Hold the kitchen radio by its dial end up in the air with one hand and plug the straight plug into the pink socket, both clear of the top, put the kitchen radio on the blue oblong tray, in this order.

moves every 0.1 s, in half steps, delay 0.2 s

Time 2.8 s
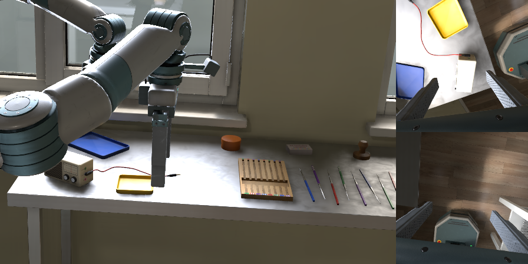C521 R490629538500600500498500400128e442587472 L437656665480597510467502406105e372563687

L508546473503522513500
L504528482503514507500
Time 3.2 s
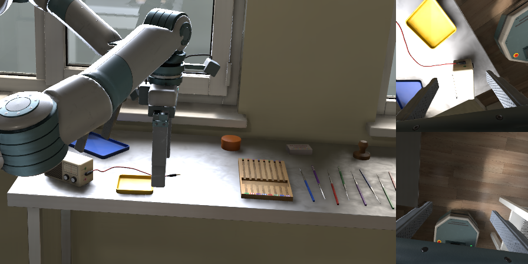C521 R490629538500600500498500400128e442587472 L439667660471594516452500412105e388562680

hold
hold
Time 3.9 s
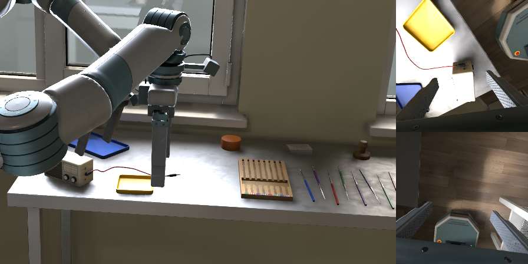C521 R490629538500600500498500400128e442587472 L440668659471594517450500413105e391562678

hold
L496496499
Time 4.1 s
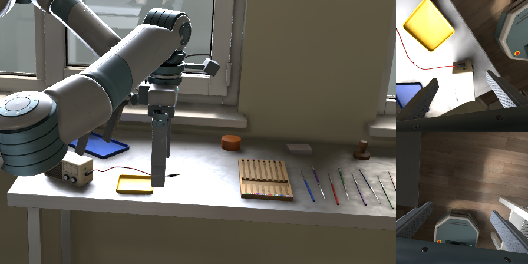C521 R490629538500600500498500400128e442587472 L440668659471594517450500413105e391562678

hold
hold
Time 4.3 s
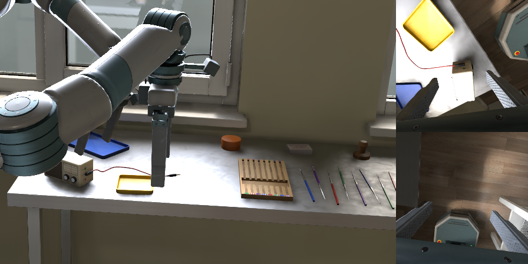C521 R490629538500600500498500400128e442587472 L439668659471594517450500413105e391562678

L494514501500502500500
L487534503
L480560508
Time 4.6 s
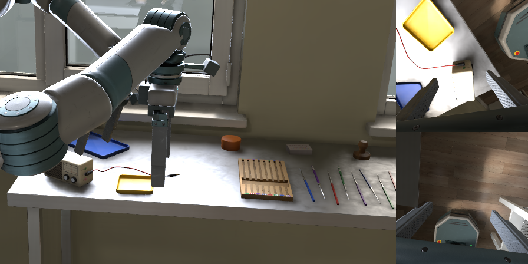C521 R490629538500600500498500400128e442587472 L439668659471594517450500413105e390562678

L475576511
L472580514
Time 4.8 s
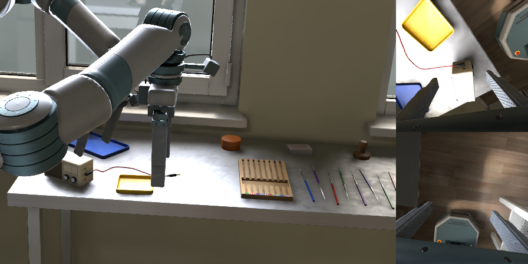C521 R490629538500600500498500400128e442587472 L439669660471594517450500413105e391563679

L473576512
L477562509500502500500
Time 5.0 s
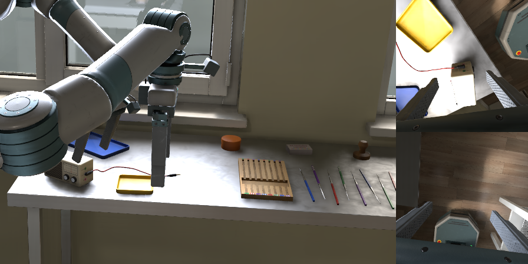C521 R490629538500600500498500400128e442587472 L437675661471594517450500414105e391566679

L482548506
L489530504
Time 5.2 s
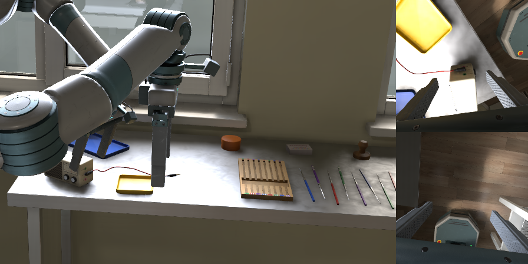C521 R490629538500600500498500400128e442587472 L435682662471594517450500414105e392569681

hold
hold
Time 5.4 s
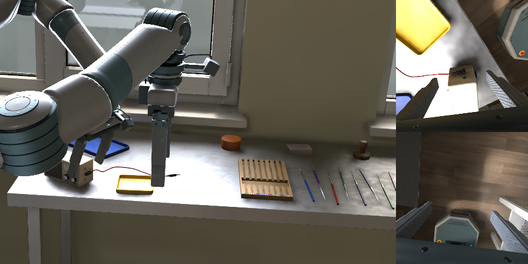C521 R490629538500600500498500400128e442587472 L434686663471594517449500414105e393571681

L496498499500500500460
L498498500500500500460
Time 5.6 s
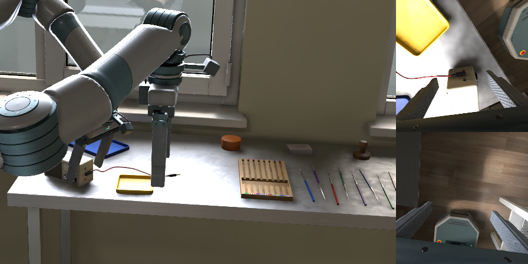C521 R490629538500600500498500400128e442587472 L433688663471594517449500414105e393572681

L498498500500500500460
L498498500500500500460
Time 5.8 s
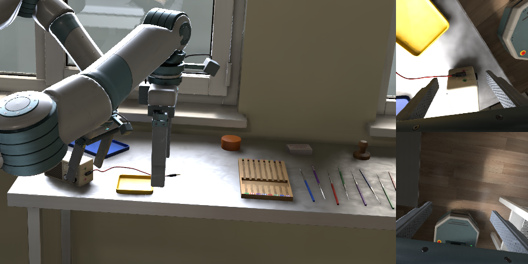C521 R490629538500600500498500400128e442587472 L433689663471594517449500414090e393572681

L498496498500500500460
L498496498500500500490
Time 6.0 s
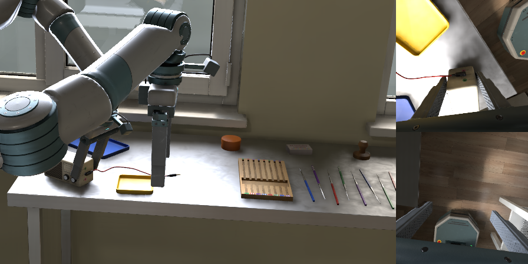C521 R490629538500600500498500400128e442587472 L433689663471594517449500414060e393572681

L498496498500500500490
L498496498500500500490
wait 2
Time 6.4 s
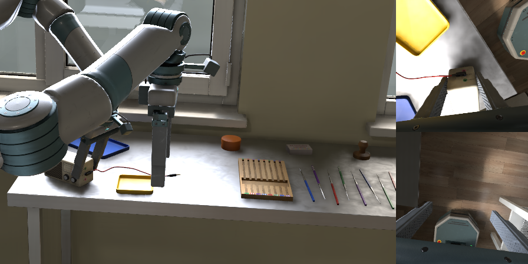C521 R490629538500600500498500400128e442587472 L433689663470594517449500414060e393572681

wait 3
L498482498
L498464498
L498436500500500500500
L502414500498502498500
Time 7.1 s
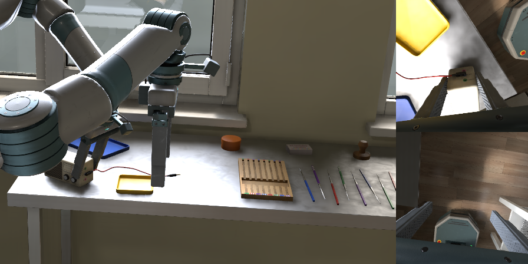C521 R490629538500600500498500400128e442587472 L433688663471594517449500414060e393572681

L510390500495506495500
L522374501490510491500
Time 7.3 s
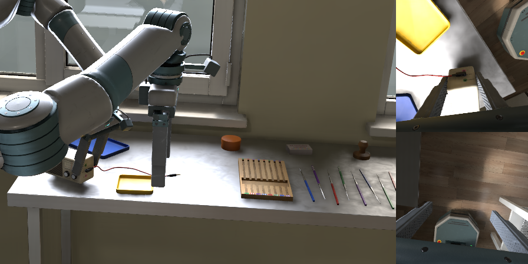C521 R490629538500600500498500400128e442587472 L434685663471594517449500414060e391570682

L536366502485516486500
R498500500500498498460 L547364502479520483500
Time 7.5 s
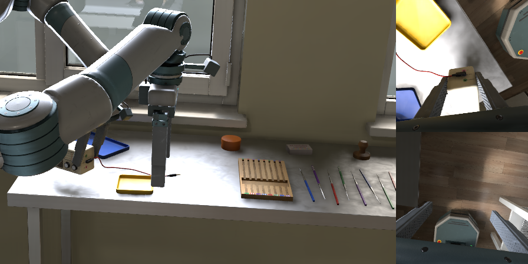C521 R490629538500600500498500400128e442587472 L434677663473595516448499414060e387567683

R491506512503492495460e502496502 L551364503478524481500
R483512531506484491460e497490493 L554364504476524478500
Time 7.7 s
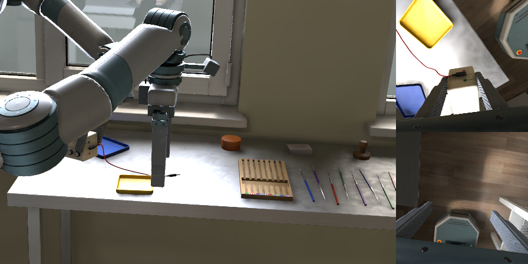C521 R490629538500600500498500400128e442587472 L437667663476596513445498416060e381565684

R470524559512470484472e497484487 L554364504476524478500
R459534583517458479500e499498485 L555362502476524478500
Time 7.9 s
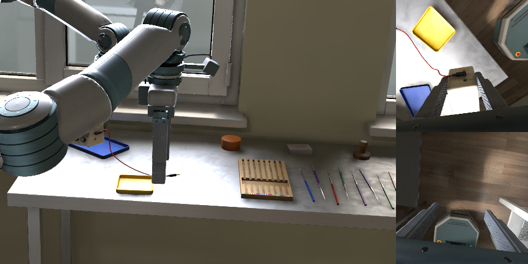C521 R490629539500600500499500400088e442587472 L441657664482598508440496420060e376564686

R448546603520448474500 L553362502476526478500
R442552618523442472500 L550362495477526476500
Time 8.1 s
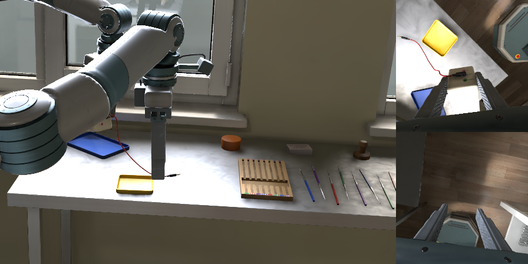C521 R488631543504600502505502400060e442586471 L445646664489599502434494425060e372563687

R439556625523438470500 L543364481475526476500
R435556631526436469500 L535370463475526474500
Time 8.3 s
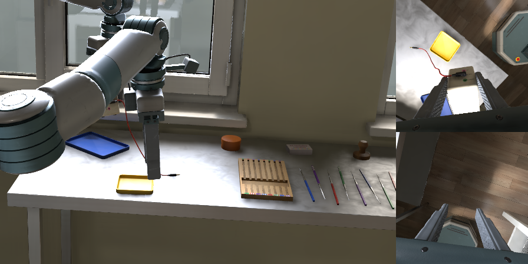C521 R484634550510599508518506402060e442586469 L450636665495600496429493430060e370562688

R433554632526434469500 L517384436475526476500
R431552632526434469500 L500404412475526476500
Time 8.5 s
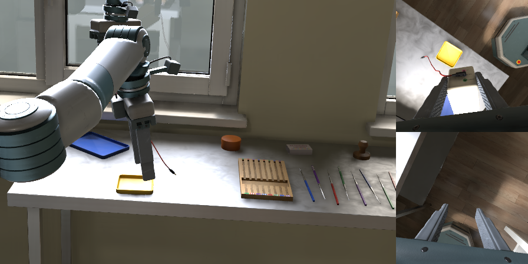C521 R480639560516598516535510407060e443590470 L454625664501599489424494436060e369561688

R431552630526436469500 L483428394478524479500
R431552632526436469500 L471448387480520481500
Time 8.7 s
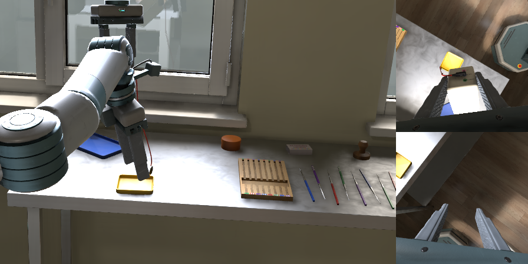C521 R475643570520595525552512415060e443595471 L456616661507598482419495442060e368560687

R431552632526436467500 L461466382483518484500
R429550630526436467500 L459476384485516486500e487518511
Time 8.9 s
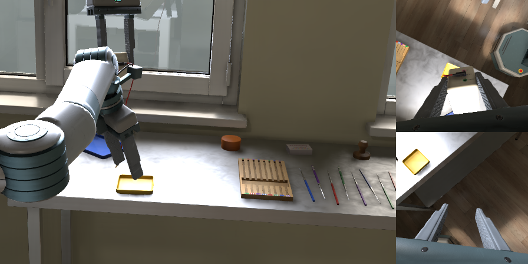C521 R470648581522591535567512427060e444600473 L456610653512596475415497448060e366560688

R434546618523440470500 L459482392486514489500e492516508
R441540606520448474500 L462484405488512491500
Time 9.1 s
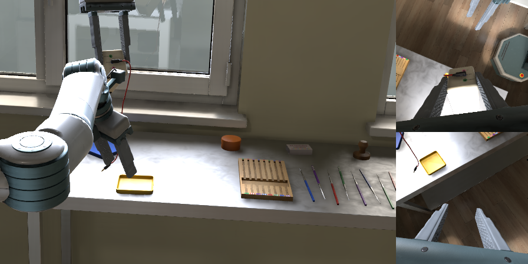C521 R464652591523586545579510440060e444605476 L454607644515594470412499452060e364561689

R455532580517460479500 L470488425489508493500
R466522558512472484500 L478490446493506494500
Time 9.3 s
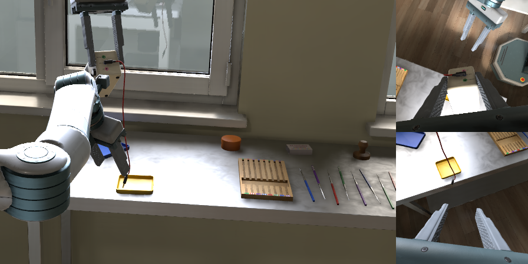C521 R459656601521581554589507455060e443611480 L451605635517592466410501456060e363562690

R478512532508484492500 L485494466497504497500
hold
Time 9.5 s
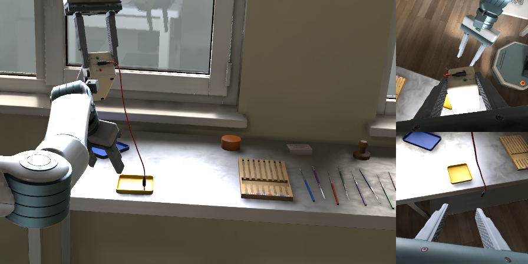C521 R455659609519577561595503467060e443615483 L448604628519591462409501458060e362563690

R495500503502496498500
L497496497
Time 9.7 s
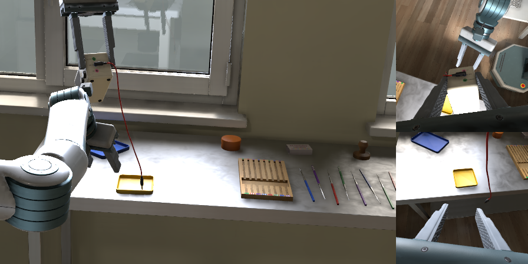C521 R453661612517575564596500473060e443617484 L447604625519590461409502459060e361563691

hold
hold
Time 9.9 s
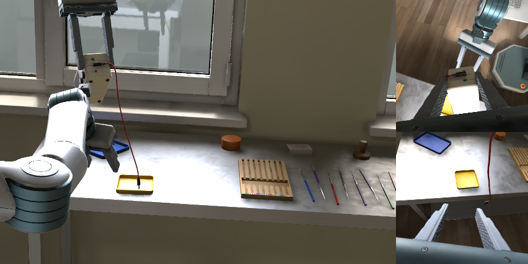C521 R452661613517574565597500474060e443618485 L447604624519590460408502460060e361563691

hold
hold
